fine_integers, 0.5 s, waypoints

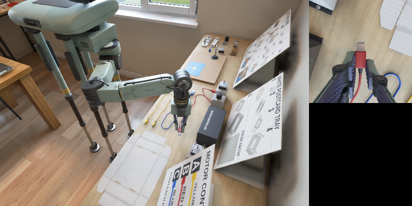R 734 -192 70, 5 -12 -99, -93 -38 0, 15. Base. Camera 907 -707 750, -36 62 -69, 89 46 -5
73416,-19157,7009,25406,-17084,1731,1482,0,0,0

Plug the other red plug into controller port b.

73099,-14472,7910,28914,-10800,2043,5,-2,-5,-2
